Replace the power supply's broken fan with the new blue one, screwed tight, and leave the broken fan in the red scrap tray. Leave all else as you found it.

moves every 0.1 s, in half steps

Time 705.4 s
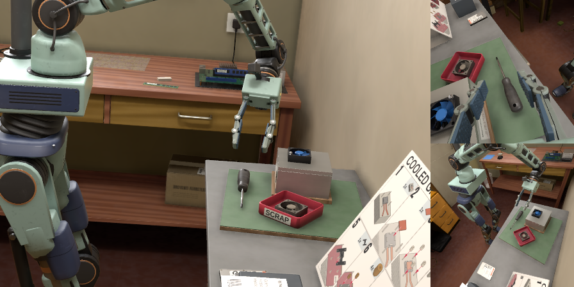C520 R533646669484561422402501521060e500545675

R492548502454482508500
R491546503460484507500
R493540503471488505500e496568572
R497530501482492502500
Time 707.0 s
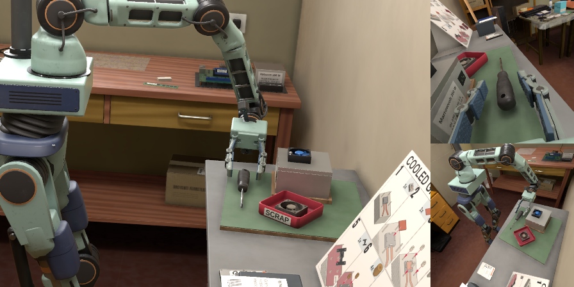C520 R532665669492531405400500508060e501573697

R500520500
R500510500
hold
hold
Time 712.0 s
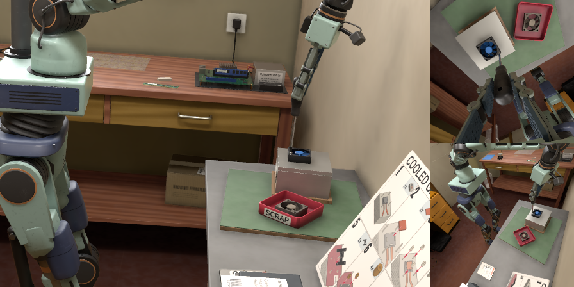C520 R559607660476597509467500406030e490537637

R500506500
hold
R502506501
hold
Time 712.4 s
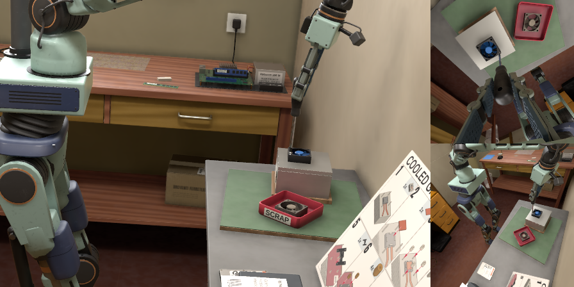C520 R559607660476597509467501406030e490537637

hold
R500504500500510500500
R500504500500526500500
R499504497500550500500
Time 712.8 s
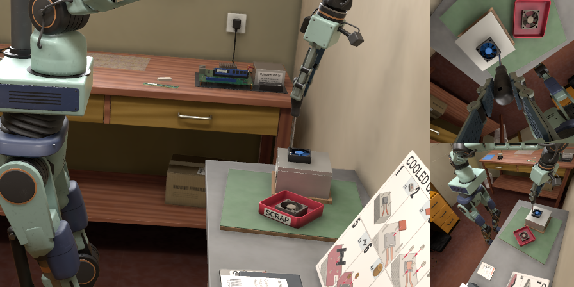C520 R559607660478597511455500411030e489537636

R498504496500574500500
R498504496500594500500e459470457
R495504497500606500500
R497504498500612500500
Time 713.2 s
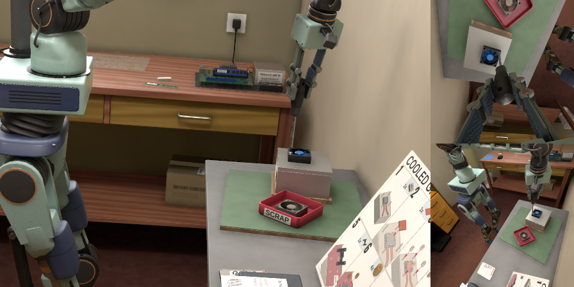C520 R558607660491597523408501462030e481530628

R497504498502612501500
R496504499501612503500
R496504499499612502500
R494504501499612502500
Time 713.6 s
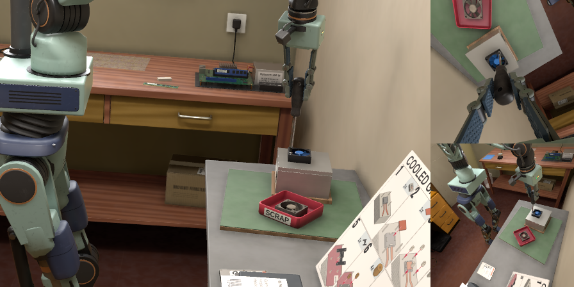C520 R557607660512597523410500544030e468515628

R495504504499610502500
R497504505501612503500e474446569
R497504505499612504500
R498504506499610504500
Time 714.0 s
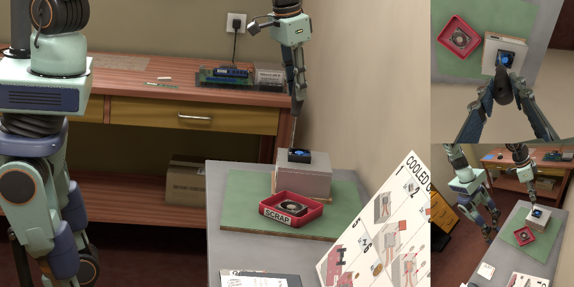C520 R556607661525597507473500596030e461502643

R498504506501612503500
R500504507501610503500
R500504507501610503500
R503504507501612503500e534512558
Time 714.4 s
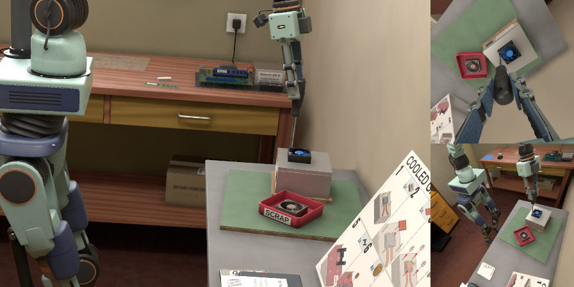C520 R556608662521597487552500585030e463499660

R503504507502610501500
R504504505502612501500
R506504506500612500500
R505504503500612500500
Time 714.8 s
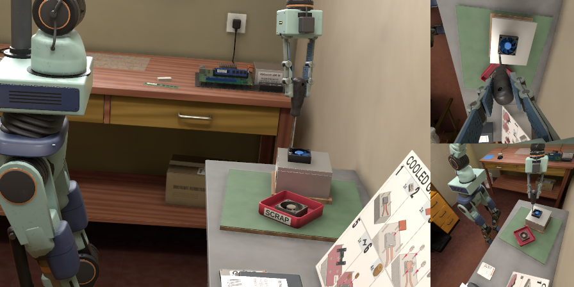C520 R557608662504597476598501519030e473505670

R506504502500610500500
R506504499498612499500e552554515
R504504501498610499500
R504504498498612499500
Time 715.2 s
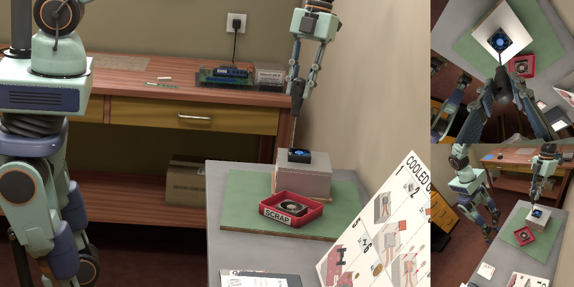C520 R558608662486597480585501448030e484516674

R504504498498610499500
R503504499497600501500
R501504498497586501500
R501504498498562499500
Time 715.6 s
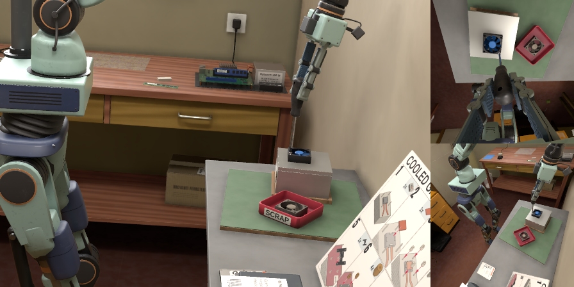C520 R559607661475597495522501403030e490525672

R500504500498538499500
R500504500499516502500
R502504501499504502500
hold
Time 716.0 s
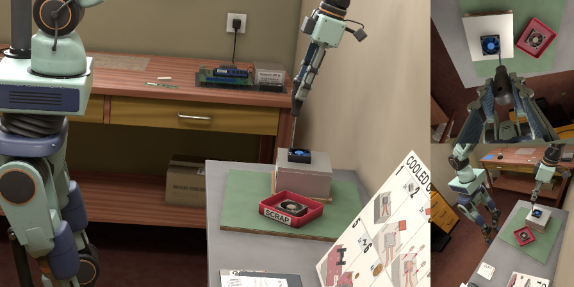C520 R559607661474597498510501401030e491526671

hold
R500502500
R500500500
R500496500500490500500
R499492502498480499500
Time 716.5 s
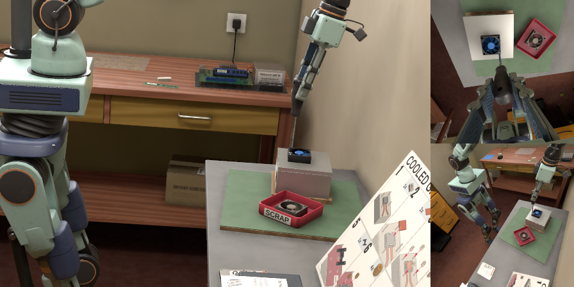C520 R559607661474597498513501401030e491526671

R499488504498458499500
R498490506500434500500
R497496505500412500500e480468509
R497498505500398500500
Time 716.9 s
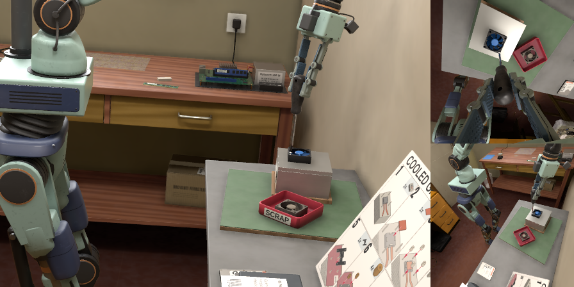C520 R559606662480597484563500422030e488521674

R495498504500392500500
R495498504500390500500
R494498501500390500500
R494498501502390501500
